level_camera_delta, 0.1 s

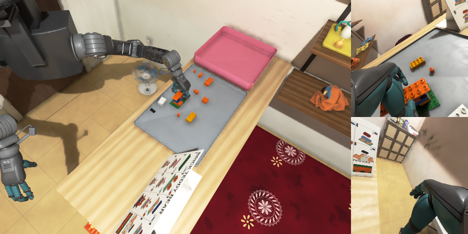R -470 770 220, 0 100 0, 21 0 -98, 96, tips 15 -12 123, 21 106 124, 4 106 125, -13 107 122. L 75 935 769, -10 99 1, -82 -9 57, 24, tips 16 -20 106, 16 -73 107, 6 -44 72, -10 -40 64. Base. Camera 1781, 5 83 55, 100 -5 0

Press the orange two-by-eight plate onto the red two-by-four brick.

R500500500 L500492500500500500499t500501500i499499500m500500501r500500501
